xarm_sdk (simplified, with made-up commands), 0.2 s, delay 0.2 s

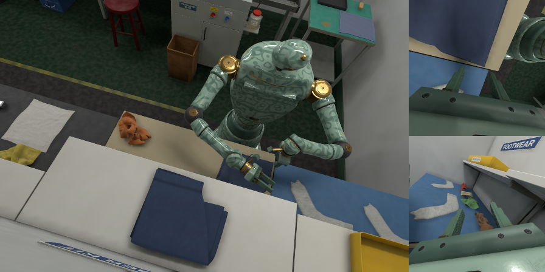R 614 95 217, 40 92 -1, 72 -31 63, 59. L 435 138 130, -1 0 -100, -100 -1 1, 53. Base. Camera 968 -235 1198, -46 -2 -89, -24 96 10
right.set_servo_cartesian([613.6, 94.7, 216.5, 91.2, -51.3, 155.5])
right.set_gripper_position(458)
left.set_servo_cartesian([435.2, 138.4, 130.4, 179.4, 0.2, -89.4])
left.set_gripper_position(408)
base.move(0.0, 0.0, 0.0)

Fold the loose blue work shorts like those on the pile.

right.set_servo_cartesian([600.0, 80.9, 167.7, 138.6, -56.8, 107.4])
base.move(0.1, 0.1, 0.0)
